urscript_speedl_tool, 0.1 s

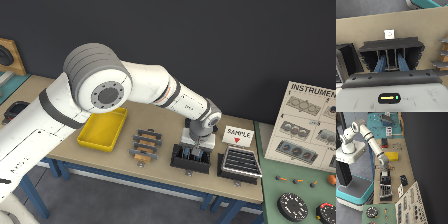R 172 693 481, 0 100 0, -98 0 18, 33. Camera 1560, 9 70 71, 99 -12 0

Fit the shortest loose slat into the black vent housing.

speedl(in_tool([0.001, 0.000, -0.093, 0.00, 0.00, 0.00]), a=5)
rq_move(164)
